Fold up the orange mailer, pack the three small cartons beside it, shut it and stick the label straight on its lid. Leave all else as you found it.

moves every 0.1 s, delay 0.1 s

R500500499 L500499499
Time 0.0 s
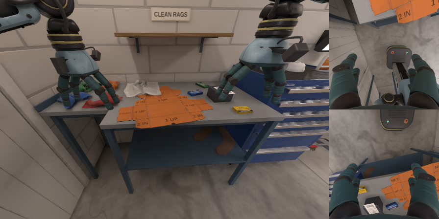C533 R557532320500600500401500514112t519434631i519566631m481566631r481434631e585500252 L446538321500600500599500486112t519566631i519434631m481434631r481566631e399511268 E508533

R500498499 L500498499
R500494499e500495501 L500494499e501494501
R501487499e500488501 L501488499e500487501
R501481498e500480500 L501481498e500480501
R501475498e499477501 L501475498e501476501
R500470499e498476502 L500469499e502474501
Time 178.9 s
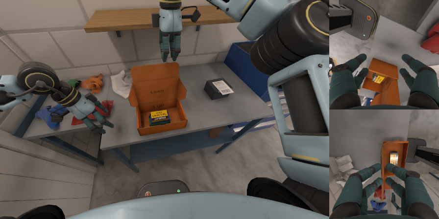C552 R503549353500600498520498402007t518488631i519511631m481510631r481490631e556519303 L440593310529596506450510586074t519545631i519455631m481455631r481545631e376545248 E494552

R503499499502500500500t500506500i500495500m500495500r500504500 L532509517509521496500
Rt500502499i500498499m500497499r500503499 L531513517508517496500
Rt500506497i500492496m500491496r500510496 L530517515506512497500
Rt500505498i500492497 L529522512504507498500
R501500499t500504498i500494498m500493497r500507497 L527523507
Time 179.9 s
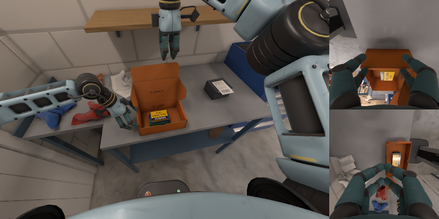C552 R503549354500600500520500402000t518494631i519506631m481506632r481494631e555519303 L462606321537593508480500598075t519546631i519454631m481455631r481546631e384547267 E494552

Rm500494497
Rm500495497r500505497 Lm500499501
Rt500503499 Lm500498501
Rr500505497
Ri500496498
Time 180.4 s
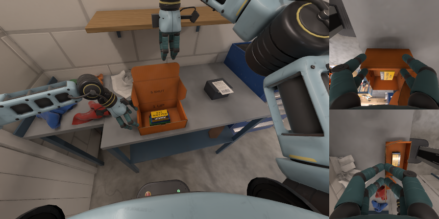C552 R503549355500600500520500402000t518494631i519506631m481506631r481494631e555519304 L462607322539592508480500598075t519546631i519454631m481454630r481546630e384547268 E494552

Lm500499502r500500502
Rt500502499
L504511499r500501502
R503500501m500496498
R503501502
R503501502r500504498 Lm500498502
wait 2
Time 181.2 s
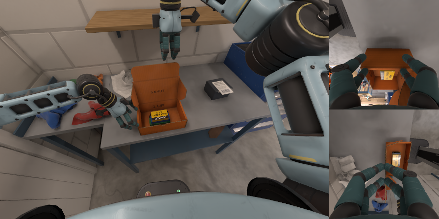C552 R504549355500600500520500402000t518493631i519506631m481507631r481494631e555519304 L462606322539592508480500598075t519546631i519454631m481455631r481546631e384547268 E494552

R502500501
hold
R503503500
R504511497m500496498 Lm500497501
R505515492
R506512484
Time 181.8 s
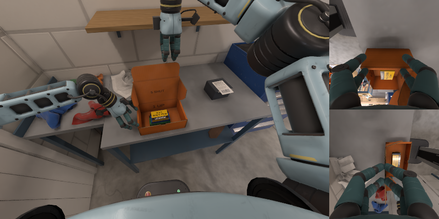C552 R504551355500600500520500402000t518493631i519506631m481507631r481494631e557520305 L462606322539592508480500598075t519546631i519454631m481455631r481546631e385547268 E494552

R507507477i500497498
R508505473499501500500t500504498i500493497m500493497r500507497
R508510473t500514492i500478487m500478487r500522487
R507518474t500522485i500466475m500466475r500533475
R507526476t500523485i500464472m500463472r500534473
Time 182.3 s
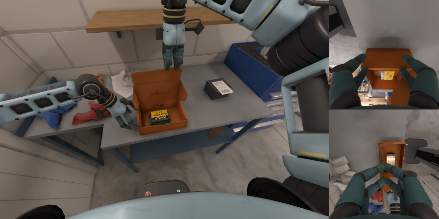C552 R506554344500600501519501402000t518496629i519506630m481507630r481497629e568520305 L462607322539592508480500598075t519546631i519454631m481455632r481546631e384548269 E494552

R505534482 Lm500495500
R504539490t500519488i500466475m500464474r500528480 L504512501
R503538496t500515492i500472481m500468479r500524486
R502535499t500511495i500476486m500473484r500519490 Lm500494500
R502532502t500508498i500481490m500477489r500514494
